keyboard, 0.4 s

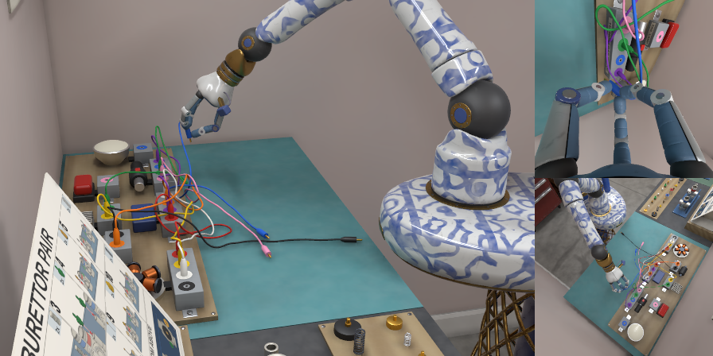R -186 508 1452, -64 76 7, -75 -64 15, 14, tips 0 -28 147, 8 -3 141, -8 -2 141. Base. Camera 1476, 0 41 91, 100 -1 0

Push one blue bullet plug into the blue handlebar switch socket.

> a54 f39 s7 i2 j8 z2
